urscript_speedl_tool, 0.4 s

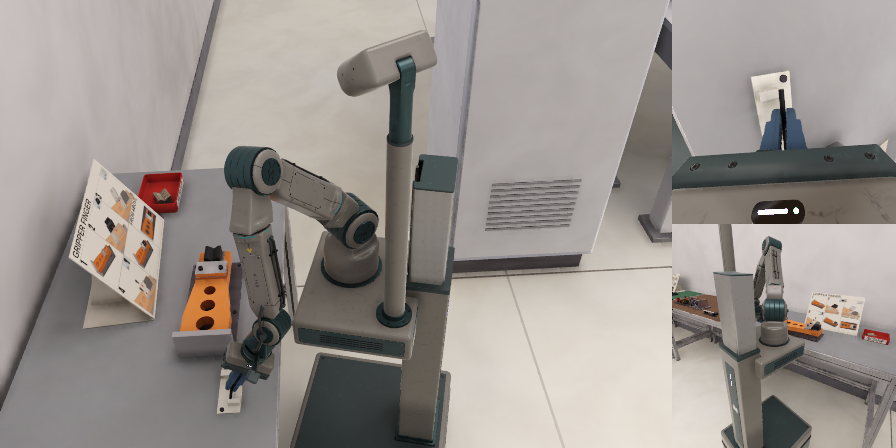R -294 1308 920, -51 86 -8, -86 -51 -3, 5. Base. Camera 1356, -2 66 75, 100 4 0

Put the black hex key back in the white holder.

speedl(in_tool([-0.002, -0.010, 0.012, -0.01, 0.04, 0.00]), a=5)
rq_move(255)
set_base([0.000, 0.000, 0.000])
